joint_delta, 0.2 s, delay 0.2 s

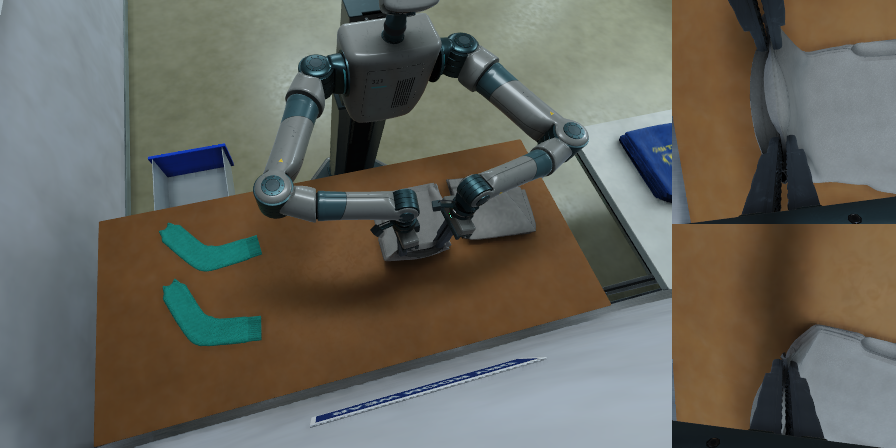R joints 92 32 -90 109 -98 80 -12, 624 -81 1003, 20 13 -97, -98 1 -20, 5. L joints 91 28 -89 107 81 -81 -11, 625 46 1004, 20 -14 -97, -98 0 -20, 7. Torso joints 729. Base. Camera 893 -409 2034, -37 13 -92, 24 97 4

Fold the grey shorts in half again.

R500500500500498499500495 L501499499502497499502498 B405500500
